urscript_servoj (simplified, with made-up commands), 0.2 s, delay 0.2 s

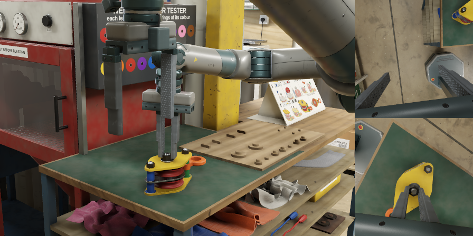R joints 80 2 -79 84 -101 100 149, 593 99 94, 1 0 -100, 94 35 1, 23. L joints -10 116 23 126 118 -85 42, 408 418 282, 0 0 -100, 0 -100 0, 128. Torso joints 734. Base. Camera -68 985 474, 56 -79 -25, -81 -58 2
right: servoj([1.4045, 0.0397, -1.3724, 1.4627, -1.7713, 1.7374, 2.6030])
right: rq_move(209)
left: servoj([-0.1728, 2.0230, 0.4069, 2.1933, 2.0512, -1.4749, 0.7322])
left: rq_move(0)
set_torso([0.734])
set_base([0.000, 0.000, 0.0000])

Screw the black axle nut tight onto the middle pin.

right: servoj([1.4008, 0.0397, -1.3693, 1.4607, -1.7688, 1.7374, 2.6295])
right: rq_move(227)
set_base([0.000, 0.000, 0.0002])
